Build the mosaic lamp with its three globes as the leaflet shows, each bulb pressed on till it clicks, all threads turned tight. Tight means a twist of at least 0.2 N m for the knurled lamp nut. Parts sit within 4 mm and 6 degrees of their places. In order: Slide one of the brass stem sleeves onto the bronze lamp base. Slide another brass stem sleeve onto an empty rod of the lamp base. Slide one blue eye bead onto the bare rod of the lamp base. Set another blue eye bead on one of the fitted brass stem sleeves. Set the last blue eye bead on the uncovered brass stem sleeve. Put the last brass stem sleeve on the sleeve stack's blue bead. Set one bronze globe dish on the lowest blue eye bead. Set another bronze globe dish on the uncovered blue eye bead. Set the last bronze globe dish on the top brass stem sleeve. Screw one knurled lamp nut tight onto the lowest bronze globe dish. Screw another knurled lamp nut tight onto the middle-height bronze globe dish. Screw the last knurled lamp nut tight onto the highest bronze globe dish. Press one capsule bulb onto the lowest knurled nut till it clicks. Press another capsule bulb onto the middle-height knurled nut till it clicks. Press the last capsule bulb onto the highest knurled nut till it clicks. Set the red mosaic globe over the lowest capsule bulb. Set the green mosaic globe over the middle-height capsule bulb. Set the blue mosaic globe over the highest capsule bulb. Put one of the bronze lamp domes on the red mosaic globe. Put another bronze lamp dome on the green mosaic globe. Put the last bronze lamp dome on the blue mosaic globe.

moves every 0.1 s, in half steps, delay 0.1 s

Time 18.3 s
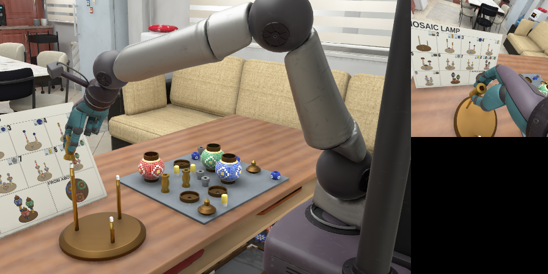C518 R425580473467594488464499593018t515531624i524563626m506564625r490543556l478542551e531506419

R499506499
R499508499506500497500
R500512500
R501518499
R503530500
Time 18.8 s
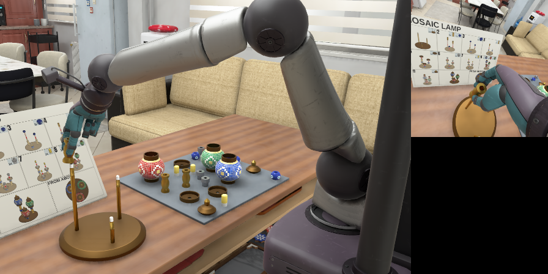C518 R424582473470595491464498593018t515531624i524563626m506564625r490543556l478542551e529508417

R504542501
R504564501
R504578501i498492497
R503580500
R501584499
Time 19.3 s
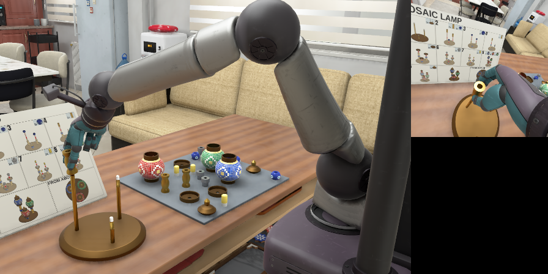C518 R424592473470595491464497593017t515531624i524563626m506563625r490543556l478542551e525511416

R500586500
R501588499
R501588499
R501588499
R501586499
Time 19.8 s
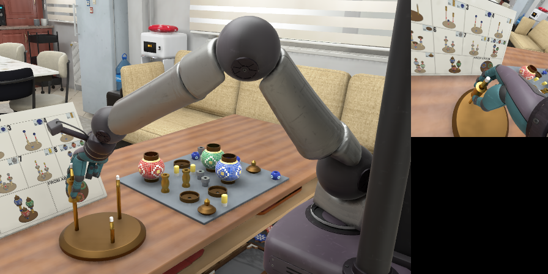C518 R424610473470595491464497593017t515531624i524563625m506564625r490543556l478542551e518518414

R500580500
R501566499
R501548499
R501526499
hold
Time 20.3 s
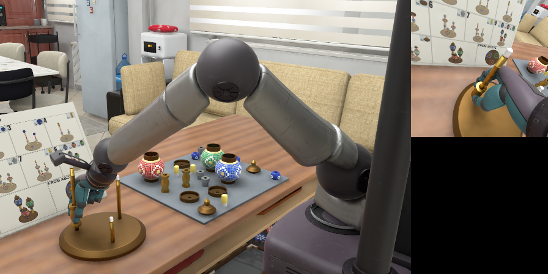C518 R424626473470595491464497593017t515531624i524563625m506564625r490543556l478542551e511526413

hold
hold
hold
R503502500
R503506500
hold
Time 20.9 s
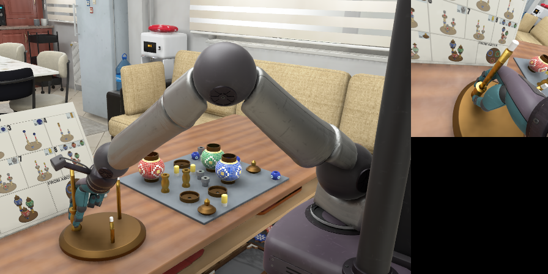C518 R424628473470595491464497593017t515531624i524563625m506564625r490543556l478542551e510527412

R503502500
Rt503510498m501495498
hold
hold
Rt501505499i499496499m500498499
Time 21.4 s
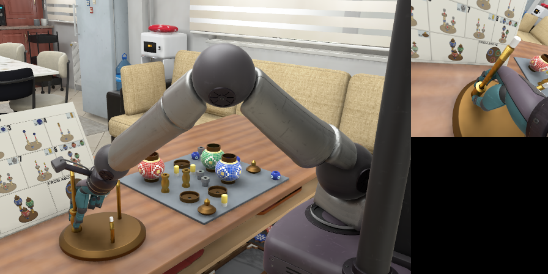C518 R424629473470595491464497593017t516531624i524563625m506564625r490543556l478542551e510527412

R501498499500498500500t499500500i500499500m499500500
Rt499498500i500502500m499502500
R501498501t500496500i500504500m500504500
R501490501t500492500i499507500m501507500r500499502l500499501
R503474503500502500500i499507500m501507500r500496503l501497503
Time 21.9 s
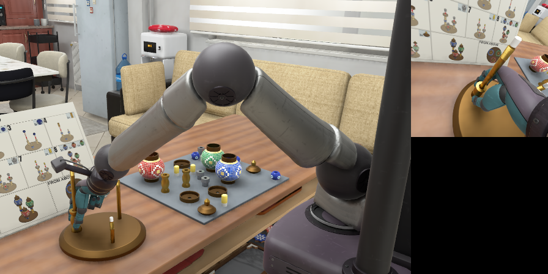C518 R424629473470595491463497593022t515529625i524566625m505566625r490543556l478542551e510527413

R506444503i500504500m500504500r500499505l500499504
R511416503t500497500i500503500m500503500r500499504l500499503
R527396509m500501500r500501505l500501504
R547388520r500499505l501499504
R564388531t500499500l501499504
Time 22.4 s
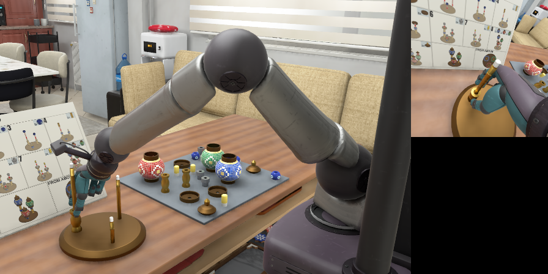C518 R426617474470595491464497593037t515521625i524573626m506573625r490541561l478540555e516520413

R574398544r500500502
R580420561499500501500r500500501
R588446579
R588476596
R585500602499498501500
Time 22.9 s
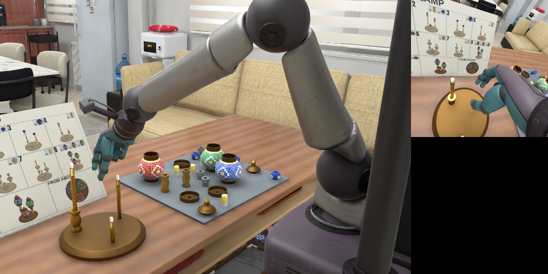C518 R440598484469595491464498593038t515521625i524573626m506573625r490540566l479539559e531505421

R584514606
R583520607
R581520609499500501500
R581520609
R578520606497500503500e539490607
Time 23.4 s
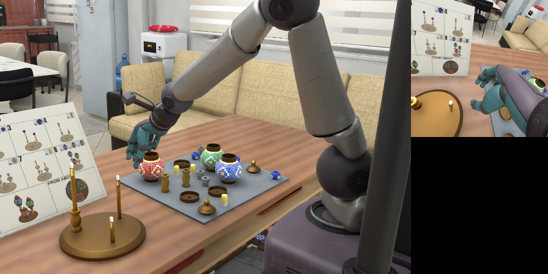C518 R457600506469594489463498593038t515521625i524573626m506573625r490540566l479539559e538499441

R575518600e542494604
R575518598499498501500e546498602
R574516596499498501500e551502599
R574518599e554508599
R575524603499500501500
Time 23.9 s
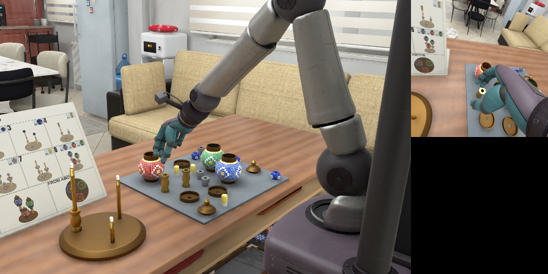C518 R472605526468594488462499593038t515521625i524573626m506573625r490540566l479539559e546497462

R575534600
R568552591499500501500
R555560570
R535558542
R517544519
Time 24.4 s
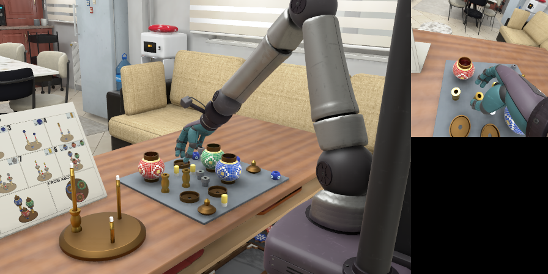C518 R484612544468594486462500592038t515521625i524573626m506573625r490540566l479539559e558502484

hold
hold
hold
hold
R501500499
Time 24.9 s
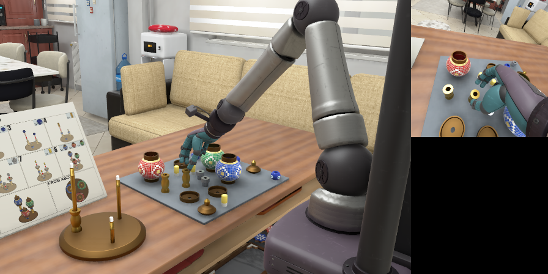C518 R487619548468594486462500592038t515521625i524573626m506573625r490540566l479539559e561506491

hold
R500500497
R500502497
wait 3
R500512500
R499526499
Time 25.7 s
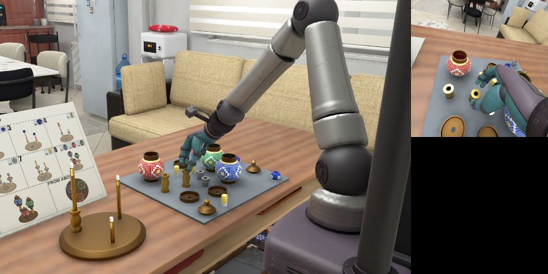C518 R487620548468594486462500592038t515521625i524573626m506573625r490540566l479539559e561506492

R500542500
R501552499t500506500i500494500m500495500
R501548499501500501500
R501538499i500494500m500495500
R501522499t500505500i500494500m500495500
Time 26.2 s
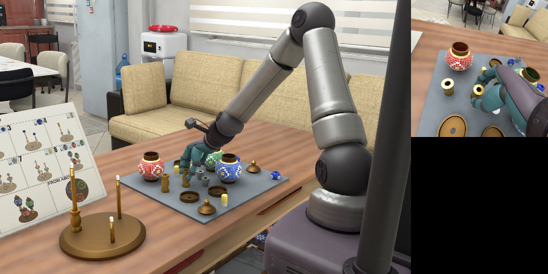C518 R487629548468594487462500592028t515525625i524568626m506569625r490540566l479539559e562511499

Rt500505500i500494500m500495500
Rt500505500i500494500m500495500
Rt500500499i500499500m500495500
Rt500503499i499497499m500499499
Rt501508498i499495498m500497498r500500499l500500499
R501494499t501512497i499494498m500497498r500500497l500500497
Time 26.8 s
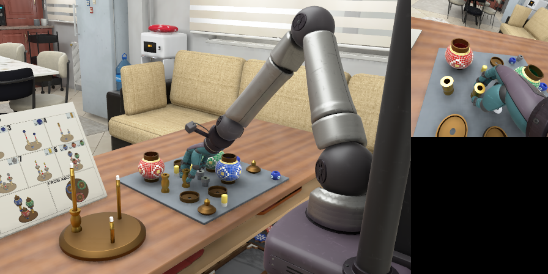C518 R487631548467594487462500592020t515528624i524563626m506564625r490540566l479539559e563514502

R501480499l501500497
R496456490m500496498r500500497
R484426473i499494498r500500497l501501498
R469412451500498500500m500495498l501500498
R452412426500496500500t501511497r500500497l500500498
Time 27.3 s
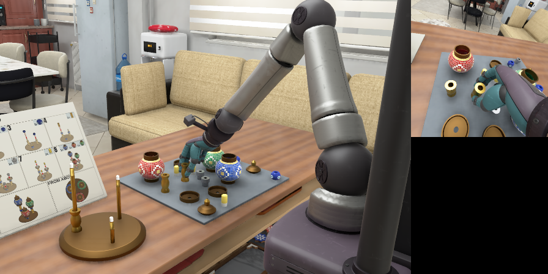C518 R485623546467594487462500592019t515530624i524563625m506564625r490540561l479540556e561509496

R440424409500494500500r500500497l500500498
R435434401500494500500t502511497l500500498
R432440398500492500500r500501498l500501498
R430442394500492500500
R429442392500492500500e463482383
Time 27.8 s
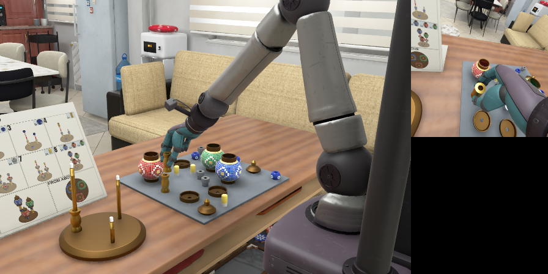C518 R473609527468594485458500591018t515530624i524563625m506564625r490541558l479540552e550499472

R427442391499492501500r499501499l500501499
R429442392500492500500
R429442392500492500500
R430444391500492500500r500501499l500501499
R432452392500492500500
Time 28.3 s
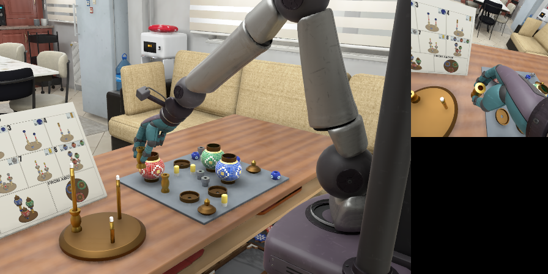C518 R459599507469594484453500588018t515530624i524563625m506564625r490542557l478541551e544496449

R440468406
R456492433
R477506461
R491510483
R498504493
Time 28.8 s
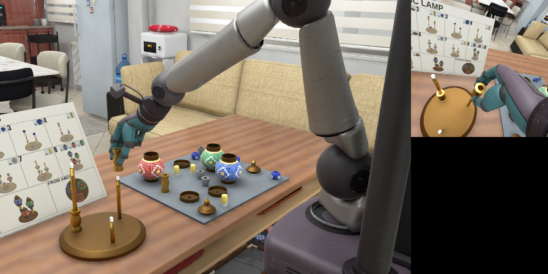C518 R448594490470594483450500587018t515530624i524563625m506564625r490542556l478542551e541497436

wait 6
R504496501
hold
hold
hold
R501506501
R501512501501500499500
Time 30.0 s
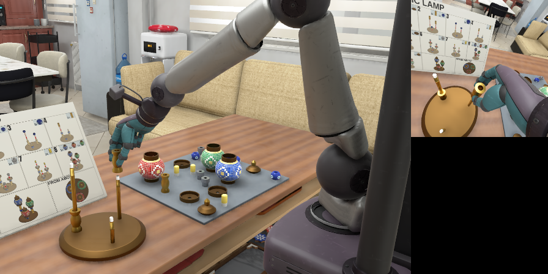C518 R448594489470594483450500587018t515530624i524563625m506564625r490542556l478542551e541498435

R501520501
R503524500
R503532500
R503542500
R503558500
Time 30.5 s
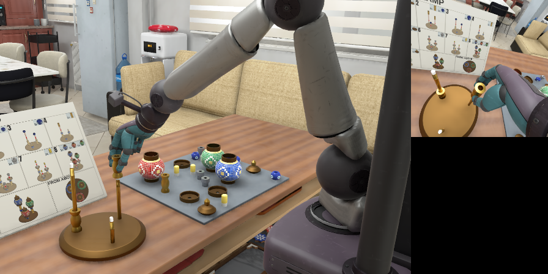C518 R447598489470594483450500587018t515530624i524563625m506564625r490542556l478542551e538499436

R501572501
R501584501
R503588500500500500500
R503588500
R503582500
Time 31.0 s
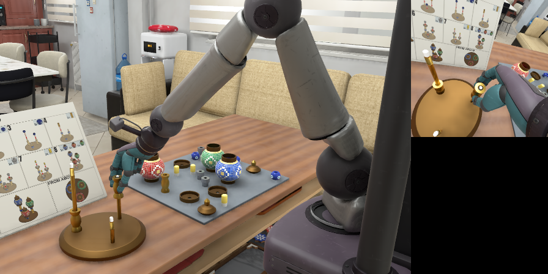C518 R447614489471594483450500587018t515530624i524563625m506564625r490542556l478542551e529503440

R504568501
R504550501
R503528500
hold
R503502500
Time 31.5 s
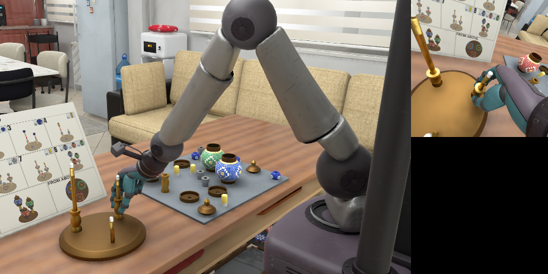C518 R447627489471594483450500587018t515530624i524563625m506564625r490542556l478542551e521508445

hold
hold
R503500500500498500500t501506499i499497499m500497499
Rt499500500i499500500m500499500
Rt500498500i500502500m500502500
R503498500t500496500i500504500m500505500
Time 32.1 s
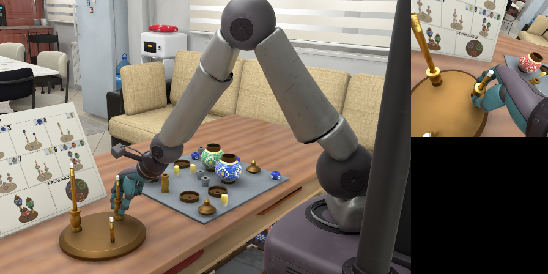C518 R447628489471594483450500586020t515529624i524564625m507564625r490542556l478542551e521509446

R503488500t500494500i500508500m500507500r500499502l500499501
R504474501i500507500r500497503l501497503
R511446505500502500500i500504500r500499506l500499504
R523422514t500495500i500505500m500504500r500499504l500499503
R547414534m500504500r500500503l501499506
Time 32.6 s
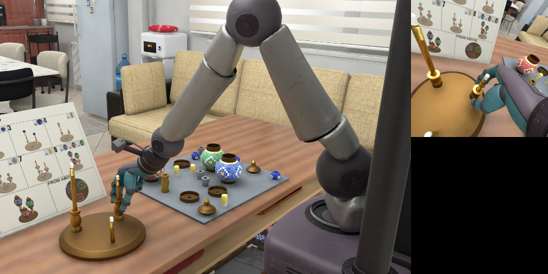C518 R448623490471594483450500587034t515523624i524571625m507572625r490540560l478540554e523507444

R570422560501500499500t500496500r500500502
R578444589501500496500r500500502
R574462608503498494500r500500502
R560482622504498493500r500500502
R550494629504498493500r500500502
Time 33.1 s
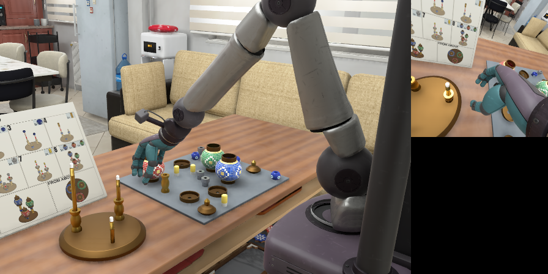C518 R461610505473595484450500587042t515518624i524575625m507575625r490540564l479539559e539498452

R543502634506498491500
R544506636507498490500
R544508636507498490500
R542508635507498490500
R541508636508500489500
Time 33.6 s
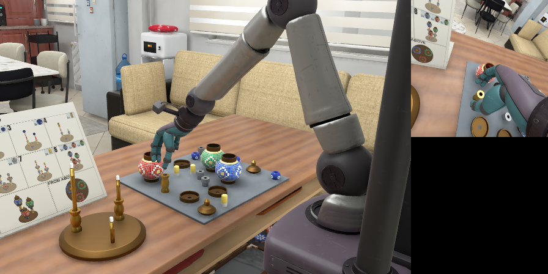C518 R470611533480597488448500586042t515518624i524575625m507575625r490540566l479539559e544501471

R541510636508500489500
R539510635508500489500
R541510634508498489500
R539508635508498489500
R541510636508498489500
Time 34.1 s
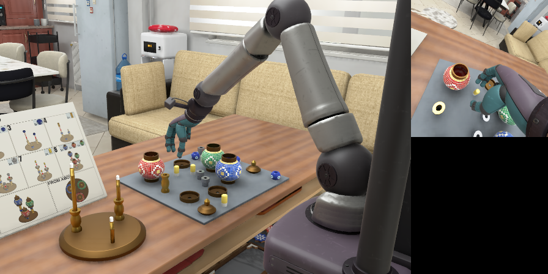C518 R478614561489599493448500585042t515518624i524575625m507575625r490540566l479539559e545508487

R539510635507498490500
R541510634507500490500
R541510634507500490500
R541516631508500491500e510576576
R536532621507498493500e510584576
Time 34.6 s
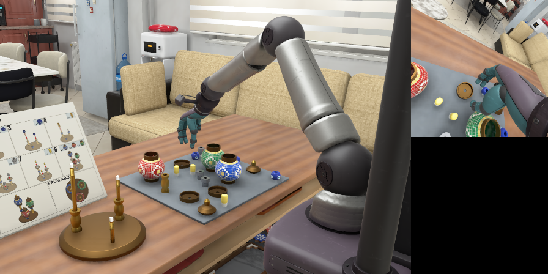C518 R486616590497600497447501585042t515518624i524575625m507575625r490540566l479539559e546519503

R533550604
R522556569503500497500
R512552537
R504534513
R501516501503500500500
